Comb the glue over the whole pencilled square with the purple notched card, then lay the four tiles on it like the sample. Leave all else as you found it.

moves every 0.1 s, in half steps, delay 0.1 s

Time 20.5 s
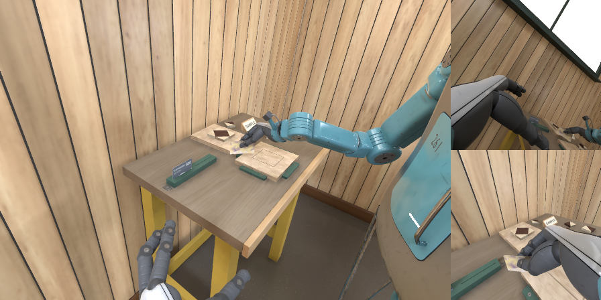C529 R520594434430571501499499600000t515539623i522549625m503550625e625576415 L500568302530512595589532467096t515512623i521394624m504394625e562551211

R442498498502462496500e473472541
R442500498502462496500t503515495i498490496
R444502498502462496500
R444502496502460496500
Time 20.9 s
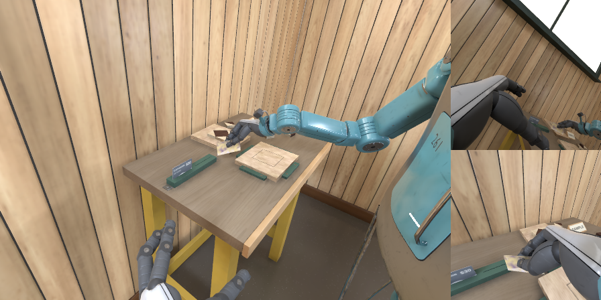C529 R508594432435574483472498596000t515539624i522550625m503550625e619570423 L500568302530512595589532467096t515512623i521394624m504394625e562551211

R446504498502460496500
R448504498502462496500
R450506500502462496500
R454508499502462496500
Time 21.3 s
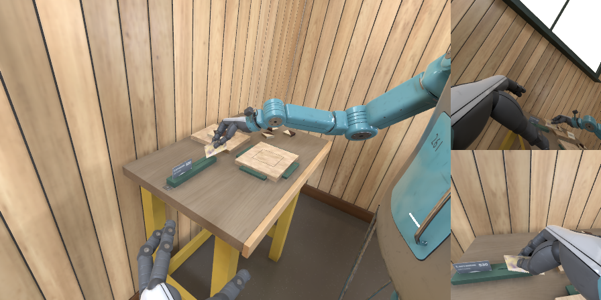C529 R497596431445576466446498584000t515539624i521550625m503550625e611563428 L500568302530512595589532467096t515512623i521394624m504394625e562551211

R460508499502462496500
R466510499504466498500
R472512499502474498500
R480510499502484498500
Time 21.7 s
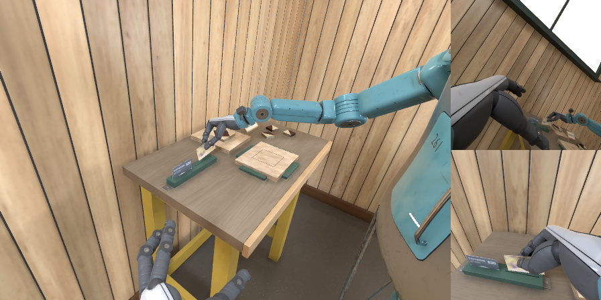C529 R490598430456578456427498569000t515539624i521550625m503550625e602556431 L500568303530512595589532467096t515512623i521394624m504394625e562551211

hold
R498502498
hold
hold
hold
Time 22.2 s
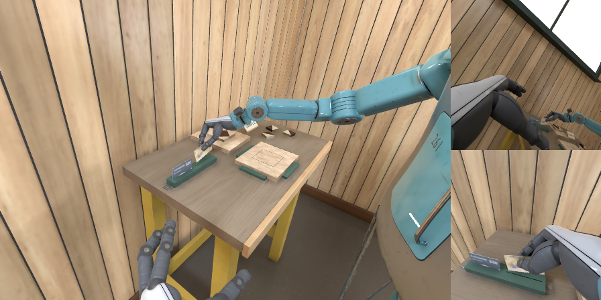C529 R489598430457579455425498567000t515539624i521550625m503550625e600555431 L500568302530512595589532467096t515512623i521394624m504394625e562551211

R500500500
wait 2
R500508500502498512500
R502514500507496520500
R502518502505498516500
R500512500
